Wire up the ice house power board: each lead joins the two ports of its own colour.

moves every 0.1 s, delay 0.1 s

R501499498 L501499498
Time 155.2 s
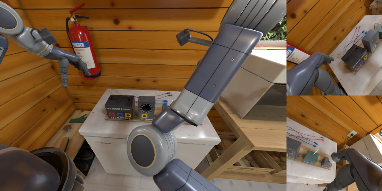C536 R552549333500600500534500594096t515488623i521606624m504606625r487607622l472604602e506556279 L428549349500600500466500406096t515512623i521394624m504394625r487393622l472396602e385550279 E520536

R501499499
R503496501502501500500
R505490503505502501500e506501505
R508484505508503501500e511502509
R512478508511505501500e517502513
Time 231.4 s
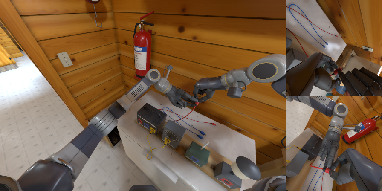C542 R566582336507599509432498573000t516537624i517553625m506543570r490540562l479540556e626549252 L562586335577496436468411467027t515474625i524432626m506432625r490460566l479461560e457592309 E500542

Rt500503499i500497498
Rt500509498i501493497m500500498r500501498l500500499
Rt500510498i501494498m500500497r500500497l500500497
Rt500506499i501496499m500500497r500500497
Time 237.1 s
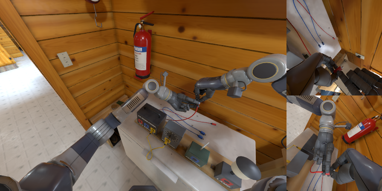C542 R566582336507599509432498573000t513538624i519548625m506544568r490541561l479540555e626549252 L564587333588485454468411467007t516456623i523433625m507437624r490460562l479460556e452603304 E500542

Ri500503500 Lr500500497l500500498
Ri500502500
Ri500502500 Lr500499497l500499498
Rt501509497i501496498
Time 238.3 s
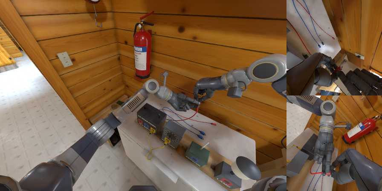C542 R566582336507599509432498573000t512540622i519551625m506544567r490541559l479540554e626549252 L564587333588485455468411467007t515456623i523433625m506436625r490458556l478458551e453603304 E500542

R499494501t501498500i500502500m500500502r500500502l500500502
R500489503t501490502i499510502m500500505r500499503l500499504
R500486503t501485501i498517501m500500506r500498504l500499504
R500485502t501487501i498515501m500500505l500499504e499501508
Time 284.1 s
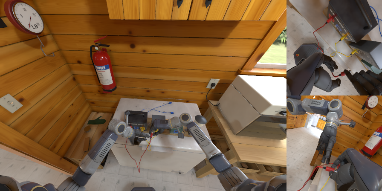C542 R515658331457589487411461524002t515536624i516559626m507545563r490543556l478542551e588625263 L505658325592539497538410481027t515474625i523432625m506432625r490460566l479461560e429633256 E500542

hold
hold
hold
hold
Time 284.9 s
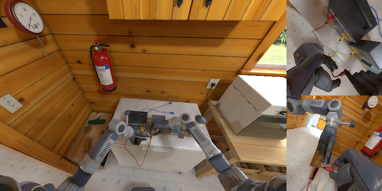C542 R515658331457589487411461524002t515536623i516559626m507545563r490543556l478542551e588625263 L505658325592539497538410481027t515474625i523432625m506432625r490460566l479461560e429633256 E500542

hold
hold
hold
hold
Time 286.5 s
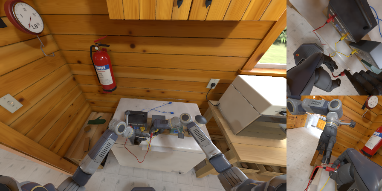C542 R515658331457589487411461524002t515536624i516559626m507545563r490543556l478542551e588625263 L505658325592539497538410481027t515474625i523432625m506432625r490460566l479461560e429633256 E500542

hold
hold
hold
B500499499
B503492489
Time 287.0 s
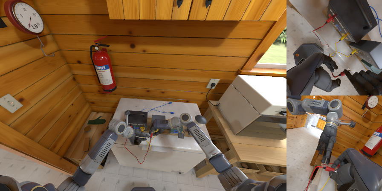C542 R515658331457589487411461524002t515536624i516559626m507545563r490543556l478542551e588625263 L505658325592539497538410481027t515474625i523432625m506432625r490460566l479461560e429633256 E500542

R500500498 B506479473
B509466456
B512457445
B513452438
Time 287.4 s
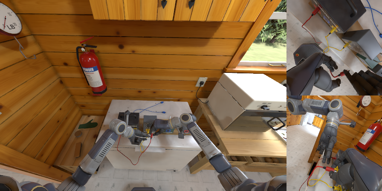C542 R517658331458590487411461524002t515536624i516559626m507545563r490543556l478542551e588625265 L507658325592539497537409481027t515474625i523432625m506432625r490460566l479461560e429633254 E500542

B513452437
B511456443
B509465454
B506477469
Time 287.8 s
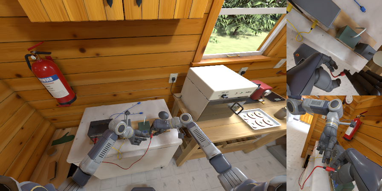C542 R514659330456589486411460524002t515536624i516559626m507545563r490543556l478542551e583625262 L504658324592540497538410481027t515474625i523432625m506432625r490460566l479461560e424633252 E500542

B503491486
R494499499
hold
hold
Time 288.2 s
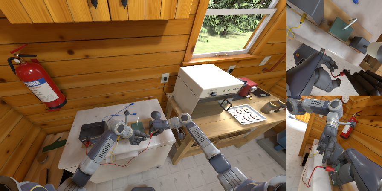C542 R514658331457589487411461524002t515536624i516559626m507545563r490543556l478542551e587625263 L504658325592539497538410481027t515474625i523432625m506432625r490460566l479461560e428633255 E500542

hold
R505500499500500500500
hold
hold
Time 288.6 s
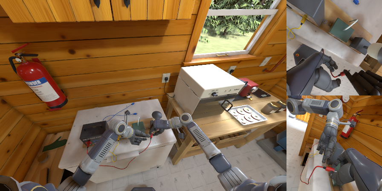C542 R515659331457589487411461524002t515536624i516559626m507545563r490543556l478542551e588625263 L505658325592539497538410481027t515474625i523432625m506432625r490460566l479461560e428633256 E500542

R498499499
hold
hold
hold
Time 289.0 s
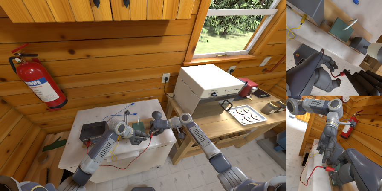C542 R515658331457589487411461524002t515536624i516559626m507545563r490543556l478542551e589625263 L505658325592539497538410481027t515474625i523432625m506432625r490460566l479461560e429633256 E500542

hold
hold
hold
hold
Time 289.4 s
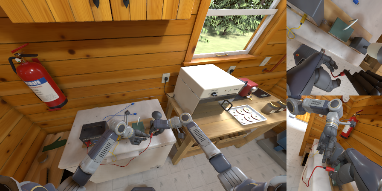C542 R515659331457589487411461524002t515536624i516559626m507545563r490543556l478542551e588625263 L505658325592539497538410481027t515474625i523432625m506432625r490460566l479461560e429633256 E500542

hold
hold
hold
hold
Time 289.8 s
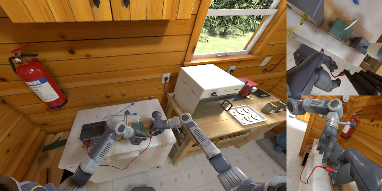C542 R515659331457589487411461524002t515536624i516559626m507545563r490543556l478542551e588625263 L505658325592539497538410481027t515474625i523432625m506432625r490460566l479461560e429633256 E500542

hold
hold
hold
hold
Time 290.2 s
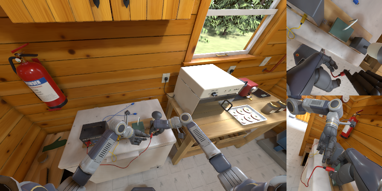C542 R515659331457589487411461524002t515536624i516559626m507545563r490543556l478542551e588625263 L505658325592539497538410481027t515474625i523432625m506432625r490460566l479461560e429633256 E500542

hold
hold
hold
hold
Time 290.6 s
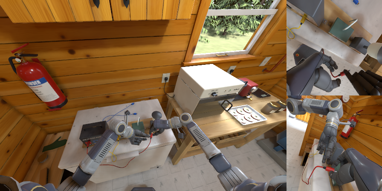C542 R515659331457589487411461524002t515536624i516559626m507545563r490543556l478542551e588625263 L505658325592539497538410481027t515474625i523432625m506432625r490460566l479461560e429633256 E500542

hold
hold
hold
hold
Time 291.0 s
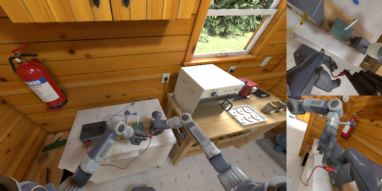C542 R515659331457589487411461524002t515536624i516559626m507545563r490543556l478542551e588625263 L505658325592539497538410481027t515474625i523432625m506432625r490460566l479461560e429633256 E500542

hold
hold
L505502500502501500500
L510505501504501499500
L512506502503501499500
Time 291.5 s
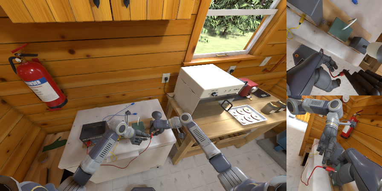C542 R515659331457589487411461524002t515536624i516559626m507545563r490543556l478542551e588625263 L507658325592539497538410479027t515474625i523432625m506432625r490460566l479461560e429633256 E500542

L511504502
L509502502
L507502501
L504501500
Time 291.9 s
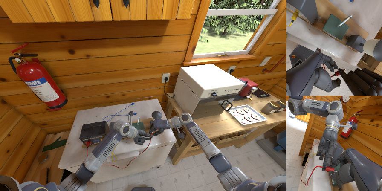C542 R515659331457589487411461524002t515536624i516559626m507545563r490543556l478542551e588625263 L511660326592539497537410477027t515474625i523432625m506432625r490460566l479461560e430633258 E500542

L501500499
hold
hold
Lt500495500i500502501m500504500
Lt500494500i500503501m500505500
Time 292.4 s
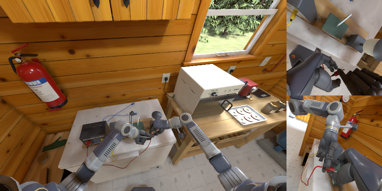C542 R515658331457589487411461524002t515536624i516559626m507545563r490543556l478542551e588625263 L512661327592538497537410477027t515474625i523432625m506432625r490460566l479461560e430633259 E500542

Li500504500m500505500
Lt500495500i500506500m500505500
Lt500495500i500506500m500505500
Lt500495500i500506500m500505500
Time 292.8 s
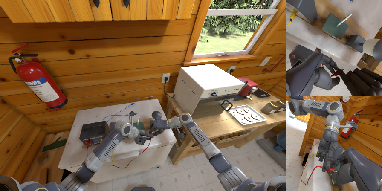C542 R515659331457589487411461524002t515536624i516559626m507545563r490543556l478542551e588625263 L512661327592538497537410477015t515468625i524437626m506438625r490460566l479461560e430633259 E500542

Lt500495500i500502500m500505500
Lt500499499i500503499m500501499
Lt501488496i499508497m500505497r500500499l500500499
Lt502478491i498512495m500509495r500500497l501500497
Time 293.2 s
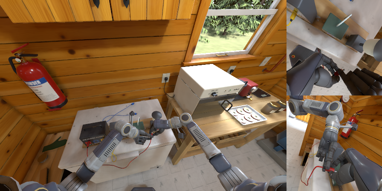C542 R515658331457589487411461524002t515535624i516559626m507545563r490543556l478542551e588625263 L512661327592539497537410477010t515465625i524439626m506442626r490460566l479461560e430633259 E500542

Lt503471487i497516494m499513494
Lr500500497l501499497
Lr500500497l501500497
Lr500500497l500500498
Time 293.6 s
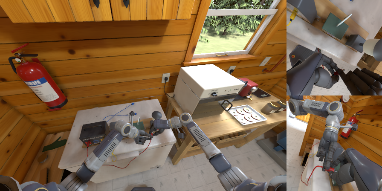C542 R515658331457589487411461524002t515535624i516559626m507545563r490543556l478542551e588625263 L512661327592538497537410477006t515463624i524441626m505443625r490460563l479461557e430633259 E500542

Lr500500497l500500498
Rt501506498i501493498
Rt500502499i500498499 Lr500499497l500499498
Rt500499500i500501500
Rt500498500i500502500
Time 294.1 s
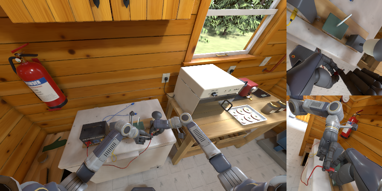C542 R515658331457589486411461524003t515535624i516559626m507545563r490543556l478542551e588625263 L512661327592539497537410477006t515463624i524441626m505443625r490460558l479460553e430633259 E500542

Rt500497500i500503500 Lr499499499l500499499
Rt500496500i499504500
Rt500492500i499508499m500498503r500498503l501498502
Rt500495500i500506499m500499504r500499503l501497503 Lr500499499l500499499
Ri500503499m499500506r500498506l500498505
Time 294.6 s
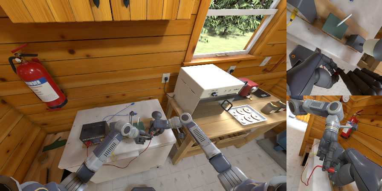C542 R515659331457589487411461524010t515529624i515565626m507545564r490543557l478541552e588625263 L512661327592538497537410477006t514463624i524441626m505443625r490459557l478459552e430633259 E500542

Rm499500504r500499504
R500499499m500500503l500500502
R502497505m500500502r500500502l501500502
R504494510m500500502r500500502
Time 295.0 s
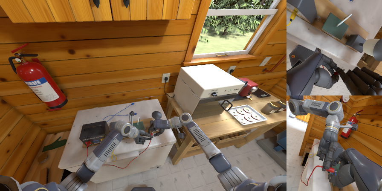C542 R515658331457589486411461524014t515527624i515568625m506544569r490541562l478539556e588625263 L512661327592538497537410477006t514463624i524441626m505443625r490458556l478458551e430633259 E500542

R505492511m500500502r500500502
R506491510m500500502r500500502l500500502
R506488508m500500502
R506486505m500500502
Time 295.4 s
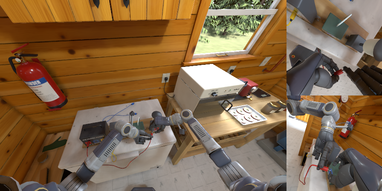C542 R518656336457589486411461524014t515527624i515568625m506544571r490541564l479539558e589622268 L512661327592538497537410477006t514463624i524441626m505443625r490458556l478458551e430633259 E500542

R507486504m500500502r500499501
R508485504
R510483505500502500500
R513482506500504500500 L501501500500499500500
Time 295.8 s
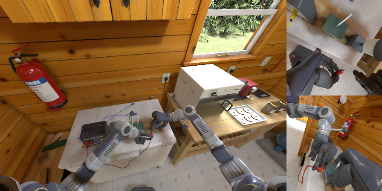C542 R521649339457589487411461524014t515527624i515568625m507544574r490540566l479539559e591620270 L512661327592538497537410477006t514463624i524441626m505443625r490458556l478458551e430633259 E500542

R517485507500507500500e509495497 L507510503498495501500
R519490509500511500500e509497493 L514520506496490502500
R518498510500512500500 L519527509495487502500
R514505510500512500500 L521530511495484503500
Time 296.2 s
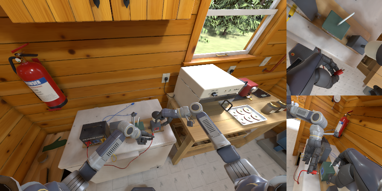C542 R528643343456589491414461534014t515527624i515568625m507544574r490540566l479539559e595618268 L515665329592540503540410483006t514463624i524441626m505443625r490458556l478458551e431632261 E500542

R510508508500512500500 L521532513494483503500
R508509506500510500500 L521533515494483503500
R506506504500507500500 L518531516494485503500e518490529
R504502503501504500500 L515527517495487502500e518488528
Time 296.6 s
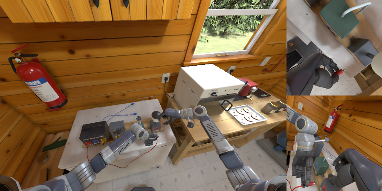C542 R533646347455589498421461548014t515527624i515568625m507544574r490540566l479539559e594621264 L525680335587545521546411501006t514463624i524441626m505443625r490458556l478458551e437630271 E500542

L509521517497490501500
L504515514498494501500
L501507508
hold
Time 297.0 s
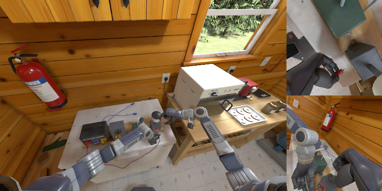C542 R534647348455589501423461551014t515527624i515568625m507544574r490540566l479539559e593621262 L529690343582548531547413513006t514463624i524441626m505443625r490458556l478458551e444626280 E500542

hold
hold
hold
hold
L499499503499498500500
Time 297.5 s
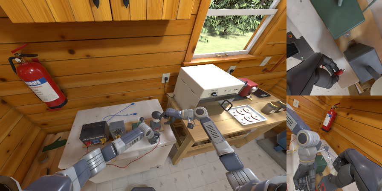C542 R534647348455589501423461550014t515527624i515568625m507544574r490540566l479539559e594621262 L530691344582549531547413514006t514463624i524441626m505443625r490458556l478458551e445626281 E500542

L498498508499497500500
L498498508
L497499506
L497499505
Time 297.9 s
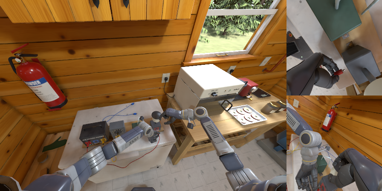C542 R534647348455589501423461550014t515527624i515568625m507544574r490540566l479539559e594621262 L529690347581549533547413516006t514463624i524441626m505443625r490458556l478458551e446625282 E500542

L498499505
L498499504
L498499504
L498499505
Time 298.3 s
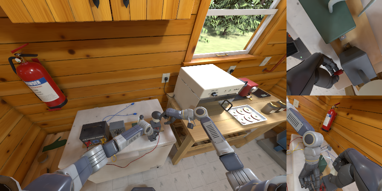C542 R534647348455589501423461550014t515527624i515568625m507544574r490540566l479539559e594621262 L529690349581549533547413516006t514463624i524441626m505443625r490458556l478458551e446624284 E500542

L498498506500499499500
hold
L498498504501499500500
L498498503
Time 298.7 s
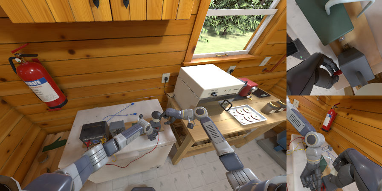C542 R534647348455589501423461550014t515527624i515568625m507544574r490540566l479539559e594621263 L528690351581549533546413517006t514463624i524441626m505443625r490458556l478458551e447623285 E500542

hold
hold
L498497505
L497497507
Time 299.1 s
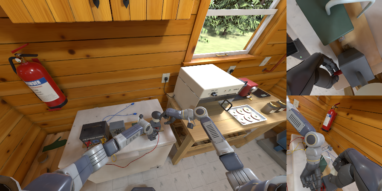C542 R534647348455589501423461550014t515527624i515568625m507544574r490540566l479539559e594621263 L528690351581549533546413516006t514463624i524441626m505443625r490458556l478458551e447623285 E500542

L497497510
L496496513502499499500
L496496514
L496496513
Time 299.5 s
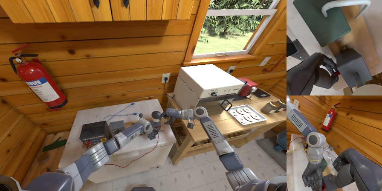C542 R534647349455589501423461550014t515527624i515568625m507544574r490540566l479539559e593621263 L528690353581549533546413516006t513463624i524441626m504443625r490458556l478458551e448623286 E500542

hold
hold
L498496508
L498497504502499500500
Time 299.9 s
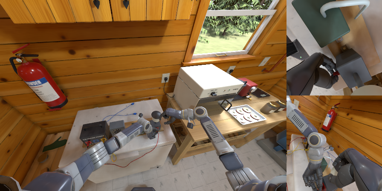C542 R534647349455589501423461550014t515527624i515568625m507544574r490540566l479539559e593621264 L527690354581549533546413517006t512463624i524441626m504443625r490458556l478458551e448622288 E500542

L499498501501500500500
L500499498
L499499499
L499499501
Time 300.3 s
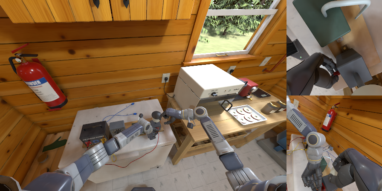C542 R534647349455589501423461550014t515527624i515568625m507544574r490540566l479539559e594621263 L528690352581549533546413517006t513463624i524441626m505443625r490458556l478458551e448623285 E500542

hold
hold
hold
hold
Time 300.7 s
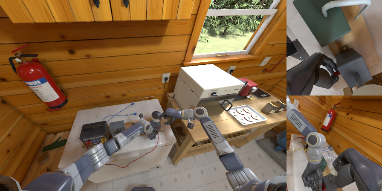C542 R534647348455589501423461550014t515527624i515568625m507544574r490540566l479539559e594621263 L528690353581549533546413516006t513463624i524441626m505443625r490458556l478458551e448623285 E500542

L499498501t505476490i497514495m501511494
Lt503489495i499505497m501503497r500501504l500500502
Lt502505499i500496499m501493499r500502508l501503505
Lt501511500i500493499m501491500l501503507
L498499501t501512501i500493500m501491501
Lm500494501r500500502l500500504
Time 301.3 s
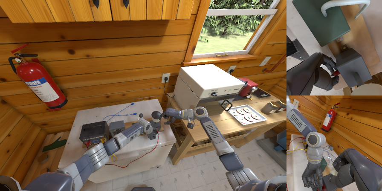C542 R534647348455589501423461550014t515527624i515568625m507544574r490540566l479539559e593621263 L528690353581549533546413516016t515467623i524436625m506437625r490460563l479461556e447623285 E500542

Lt500502501i500499501m500498501r500500502l500500502
hold
R500499497500501499500 L496498497i500501500m500501500
R503497496499502499500 L492495496
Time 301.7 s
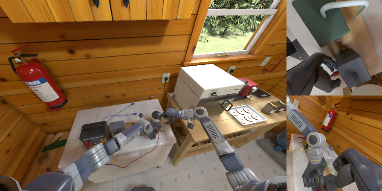C542 R534647348455589501423461550014t515527624i515568625m507544574r490540566l479539559e594621262 L528690353581549533546413516028t515474624i524432626m506431626r490460566l478461560e448623285 E500542

R505495496499502500500 L490492494e488502496
R506494495499503500500 L489491493
R507493494499503499500 L493489491501502500500
R510492492499504499500 L499484488502503501500
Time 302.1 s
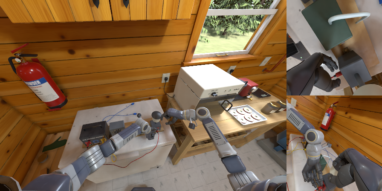C542 R537646347455590501425462554014t515527624i515568625m507544574r490540566l479539559e594622260 L524687351581549534546413516026t515474625i524433625m506432626r490460566l478461560e443624283 E500542

R514490490498505499500 L505476486503505503500
R519487488497508499500 L511467485505509504500
R523484486497510498500e508498482 L516460488507512505500e500493511
R525482484496510498500 L520456492508513506500e504487520
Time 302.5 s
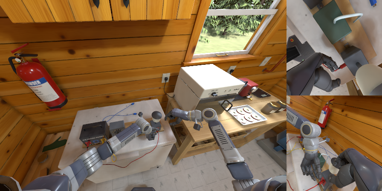C542 R543641343457590502429465561014t515527624i515568625m507544574r490540566l479539559e595622254 L526677345581550529550414508026t515474625i524433625m506432626r490460566l478461560e441625281 E500542

R525481484496510498500 L523454496509514506500e509482525
R525482485496510498500 L524454498509515506500e513479527
R524482485496510498500 L525455500509515506500e516476527
R523482485496510498500 L525457502508514506500e519474526
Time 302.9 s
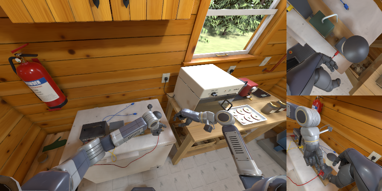C542 R555634337460592504439471574014t515527624i515568625m507544574r490540566l479539559e598621246 L536658343581555518558420485026t515474625i524433625m506432626r490460566l478461560e444618291 E500542

R523483485496510497500 L526457504508514506500e522471525
R523484485496510498500 L526456504509515506500e523469523
R523483486497510498500 L526456505509515506500e525468520
R522483486497509498500 L527456506509514506500e526466517
